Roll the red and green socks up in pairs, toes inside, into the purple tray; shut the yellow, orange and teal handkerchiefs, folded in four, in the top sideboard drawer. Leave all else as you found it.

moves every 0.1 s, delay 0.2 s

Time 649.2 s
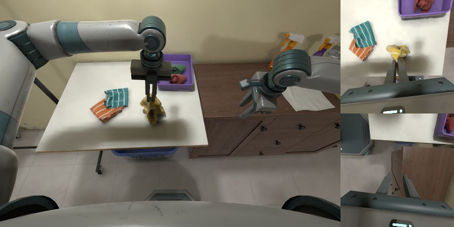C556 R571628341501598521509480597040e648561293 L478623352485599497599515508009e403556341 E500556

L510513509499500504500
L510513509500500504500
L511513509499500504500
L511513509499500505500
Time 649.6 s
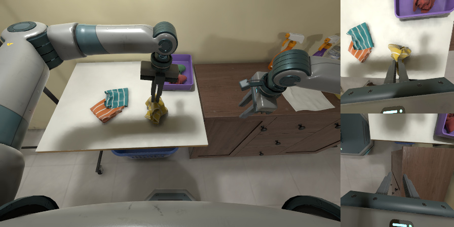C556 R571628341501598521509479597040e648561293 L482628355480598495598520508009e411558343 E500556

L511512509499500505500
L509510508500500504500
L507508506
L504504503500500501500
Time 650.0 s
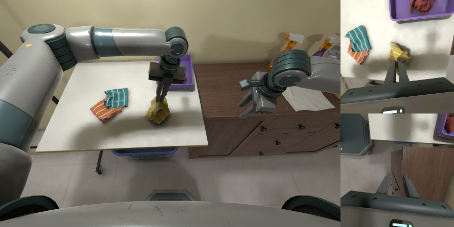C556 R571628341500598521509480597040e648561293 L486632358475596493596526507009e420560344 E500556

hold
hold
hold
L502500499e505497501
